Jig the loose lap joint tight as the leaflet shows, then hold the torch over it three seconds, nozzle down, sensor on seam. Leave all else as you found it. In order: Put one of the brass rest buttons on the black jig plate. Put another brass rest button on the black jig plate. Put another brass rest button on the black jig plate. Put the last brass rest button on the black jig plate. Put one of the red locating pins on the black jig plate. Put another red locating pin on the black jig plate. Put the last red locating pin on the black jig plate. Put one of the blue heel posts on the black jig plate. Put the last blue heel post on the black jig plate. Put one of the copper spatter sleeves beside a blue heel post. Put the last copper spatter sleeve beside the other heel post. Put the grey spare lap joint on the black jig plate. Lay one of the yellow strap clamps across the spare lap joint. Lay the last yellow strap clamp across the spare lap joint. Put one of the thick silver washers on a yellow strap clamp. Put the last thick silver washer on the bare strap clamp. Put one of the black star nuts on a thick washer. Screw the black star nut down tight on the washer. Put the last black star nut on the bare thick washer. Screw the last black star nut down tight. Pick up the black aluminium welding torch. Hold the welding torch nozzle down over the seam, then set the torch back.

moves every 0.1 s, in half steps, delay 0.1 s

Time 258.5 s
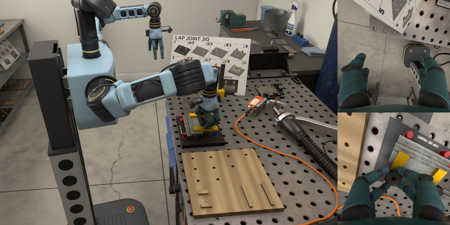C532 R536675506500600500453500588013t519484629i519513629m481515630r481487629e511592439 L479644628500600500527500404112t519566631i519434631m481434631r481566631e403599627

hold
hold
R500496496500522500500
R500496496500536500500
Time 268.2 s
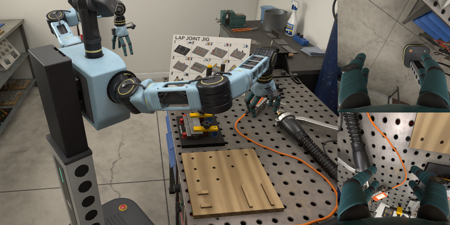C532 R588653496514599509404516477069t519457631i519543631m481543631r481458631e529602433 L432644639500600500561500421112t519566631i519434631m481434631r481566631e362599611

R489500429500512500500 B501497525
R489500427500514502500 B501498525
R489500427500514502500 B502498525
R489498427498514500500 B502498525
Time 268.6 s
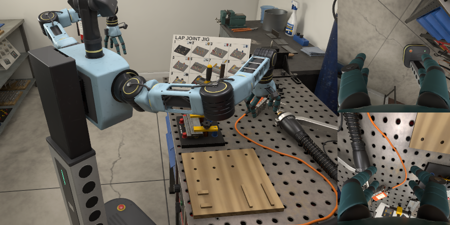C532 R588653496514599509404516477069t519457631i519543631m481543631r481458631e532607432 L422644639500600500567500426112t519566631i519434631m481434631r481566631e355599606

R489500427498512500500 B501498525
R489500427498512500500 B501498524
R489498427500512500500 B501497524
R489500429500512502500 B501497524
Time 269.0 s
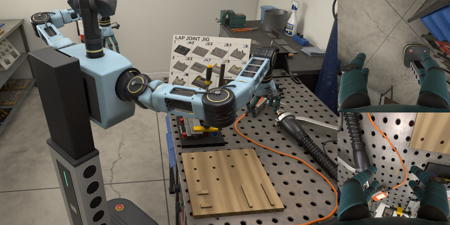C532 R587653496515599509404516477069t519457631i519543631m481543631r481458631e533612431 L412644639500600500573500431112t519566631i519434631m481434631r481566631e348599600

R491500432500512502500 B501498524
R491500432498512502500 B501498524
R489500433498512500500 B501498523
R489498433498512500500e473542471 B501498523
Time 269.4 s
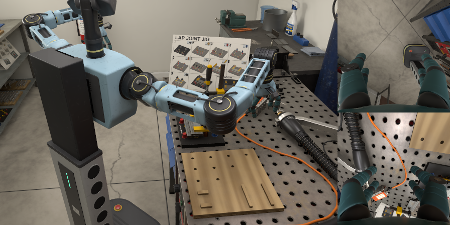C532 R588653496514599509404516476069t519457631i519543631m481543631r481458631e535619432 L403644637500600500577500437112t519566631i519434631m481434631r481566631e342599594

R489500433500512500500 B501498522
R491500438500512500500 B501498522
R491500438498512500500 B501498521
R491500440498510502500 B501498521
